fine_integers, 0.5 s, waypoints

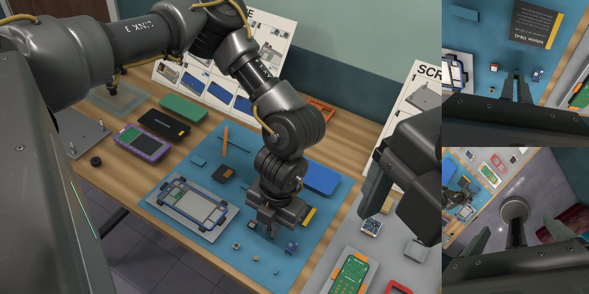R 375 -96 482, 0 0 -100, 0 -100 0, 110. L 450 203 41, 0 0 -100, 48 -88 0, 9. Base. Camera 162 -170 787, 29 62 -73, 90 -43 -1
37477,-9595,48175,-31410,-6,12,11000,45031,20322,4124,30422,7811,-34,922,0,0,0

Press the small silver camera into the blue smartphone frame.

37454,-9555,48187,-31410,-11,7,11000,35078,36897,4671,30389,7937,3,718,-5,0,-4
